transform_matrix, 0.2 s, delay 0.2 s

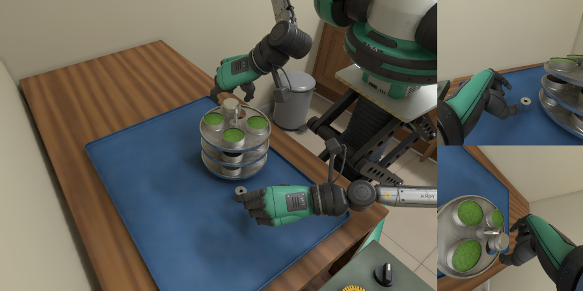R 516 -59 996, -21 -40 -89, 89 -45 -1, 41, tips 15 8 125, 15 85 126, 6 44 74, -10 40 66, -22 39 60. L 582 149 881, 30 -67 -68, -92 -1 -40, 26, tips 15 -18 124, 15 -75 125, 7 -43 74, -10 -40 66, -22 -39 60. Camera 814 461 1410, -32 -64 -69, -89 45 -1
right matrix: 0.398 0.893 -0.210 0.516 0.796 -0.450 -0.404 -0.059 -0.456 -0.006 -0.890 0.996; gripper: 0.041; thumb: 0.015 0.008 0.125; index: 0.015 0.085 0.126; middle: 0.006 0.044 0.074; ring: -0.010 0.040 0.066; little: -0.022 0.039 0.060
left matrix: -0.264 -0.917 0.301 0.582 -0.742 -0.006 -0.671 0.149 0.616 -0.400 -0.678 0.881; gripper: 0.026; thumb: 0.015 -0.018 0.124; index: 0.015 -0.075 0.125; middle: 0.007 -0.043 0.074; ring: -0.010 -0.040 0.066; little: -0.022 -0.039 0.060

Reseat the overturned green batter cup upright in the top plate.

right matrix: 0.398 0.893 -0.210 0.517 0.796 -0.450 -0.404 -0.061 -0.456 -0.006 -0.890 0.982; little: -0.021 0.039 0.060
left ring: -0.009 -0.040 0.066; little: -0.021 -0.039 0.060
